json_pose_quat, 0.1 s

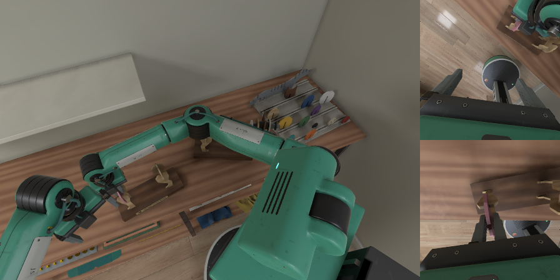R 620 165 178, 1 1 -100, -34 -94 -1, 14. L 477 254 380, -1 0 -100, 0 -100 0, 110. Base. Camera 122 159 994, 37 -41 -83, -78 -62 -4
{"right": {"position": [0.620, 0.165, 0.178], "rotation": [0.004, -0.985, 0.171, -0.003], "gripper": 0.014}, "left": {"position": [0.477, 0.254, 0.380], "rotation": [0.002, 1.000, 0.000, -0.005], "gripper": 0.110}, "base": [0.000, 0.000, 0.000]}

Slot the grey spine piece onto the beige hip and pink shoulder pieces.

{"right": {"position": [0.620, 0.163, 0.210]}, "base": [0.000, 0.000, 0.001]}
